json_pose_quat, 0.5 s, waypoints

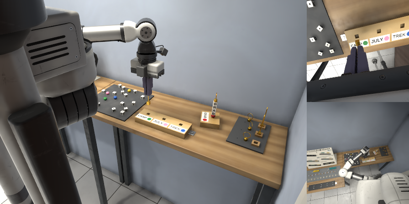R 599 93 925, 0 -1 -100, 15 -99 1, 2. Base. Camera 50 -386 1323, 66 54 -52, 63 -77 -1
{"arm": {"position": [0.599, 0.093, 0.925], "rotation": [0.005, 0.997, 0.073, -0.002], "gripper": 0.002}, "base": [0.000, 0.000, 0.000]}

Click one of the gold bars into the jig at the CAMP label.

{"arm": {"position": [0.601, 0.095, 0.881], "gripper": 0.000}}
